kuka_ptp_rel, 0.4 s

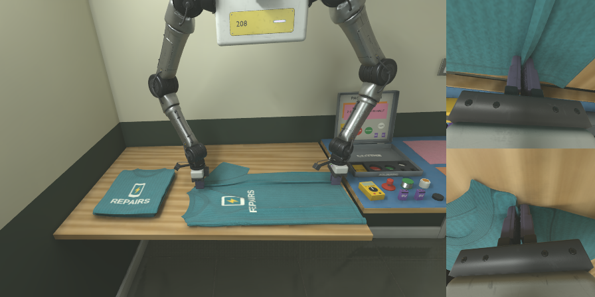R joints -25 30 -42 76 5 -38 -44, 41 -274 795, -1 1 -100, -100 1 1, 5. L joints -14 42 -63 74 8 -31 -27, 46 343 795, 0 0 -100, -100 1 0, 5. Torso joints 698. Base. Camera 1034 -102 1497, -89 -5 -46, -2 100 -6

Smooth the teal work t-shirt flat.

R: PTP_REL {A1 0.26, A2 -0.08, A3 -0.06, A4 -0.01, A5 0.04, A6 -0.41, A7 -0.10}
R: GRIP(6.1)
L: PTP_REL {A1 0.43, A2 0.00, A3 -0.32, A4 -0.14, A5 0.66, A6 -0.13, A7 -0.35}
L: GRIP(6.0)
